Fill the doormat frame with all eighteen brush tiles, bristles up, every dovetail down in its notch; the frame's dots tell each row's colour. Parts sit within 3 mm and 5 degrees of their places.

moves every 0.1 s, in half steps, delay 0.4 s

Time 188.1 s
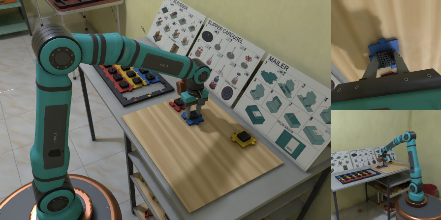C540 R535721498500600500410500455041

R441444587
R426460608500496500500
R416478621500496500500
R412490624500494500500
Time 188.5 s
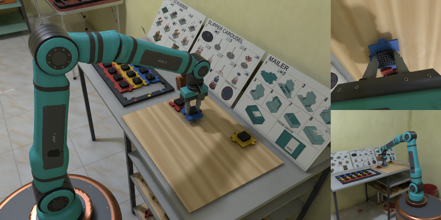C540 R533714501500600500410500456041

R412496626
R413498626502496501500
R415500624502496501500
R416502621502496501500
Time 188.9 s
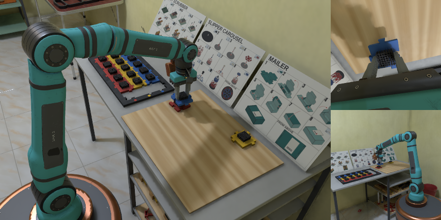C540 R521708519500600499411500454041

R423508611502496501500
R431514599502496501500
R447526578
R461538556
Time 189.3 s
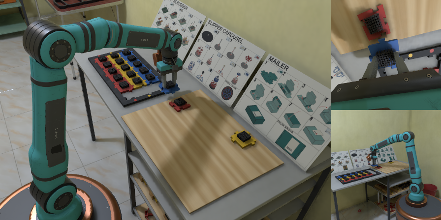C540 R507708540501600499413500451041

R477544531
R490540513
R496526502
hold
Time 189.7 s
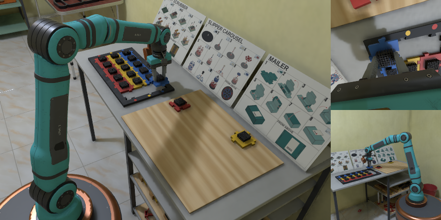C540 R496711557501600499414500450041

hold
hold
hold
hold
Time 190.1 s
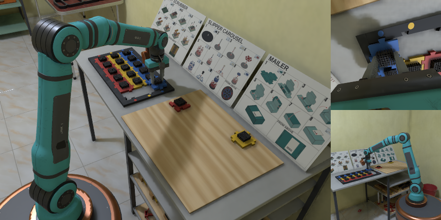C540 R494718560500600500414500450041

R502498497
hold
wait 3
R499498497
R499500497
